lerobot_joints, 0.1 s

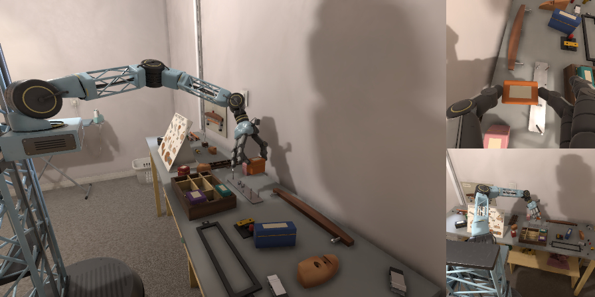R joints -24 77 -67 81 43 46 145, 827 -310 135, -1 -56 -83, -100 1 0, 68, tips 0 -47 176, 30 102 173, 0 44 178, -30 102 173. Torso joints 596. Camera 251 -1014 463, 48 83 -30, 86 -51 -2
{"j1.pos": -23.9, "j2.pos": 77.1, "j3.pos": -66.8, "j4.pos": 81.2, "j5.pos": 43.1, "j6.pos": 46.0, "j7.pos": 145.1, "grip.pos": 44, "thumb_x.pos": 0.0, "thumb_y.pos": -47.0, "thumb_z.pos": 176.0, "index_x.pos": 30.3, "index_y.pos": 102.0, "index_z.pos": 172.8, "middle_x.pos": 0.0, "middle_y.pos": 44.0, "middle_z.pos": 178.0, "ring_x.pos": -30.3, "ring_y.pos": 101.9, "ring_z.pos": 172.6, "t1.pos": 595.8}

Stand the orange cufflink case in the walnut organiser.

{"j1.pos": -25.1, "j2.pos": 71.3, "j3.pos": -64.4, "j4.pos": 90.1, "j5.pos": 47.0, "j6.pos": 37.1, "j7.pos": 128.8, "grip.pos": 35, "thumb_x.pos": 0.0, "thumb_y.pos": -41.6, "thumb_z.pos": 175.3, "index_x.pos": 30.3, "index_y.pos": 102.5, "index_z.pos": 172.5, "middle_x.pos": 0.0, "middle_y.pos": 35.7, "middle_z.pos": 177.0, "ring_x.pos": -30.3, "ring_y.pos": 101.7, "ring_z.pos": 172.8, "t1.pos": 596.2}
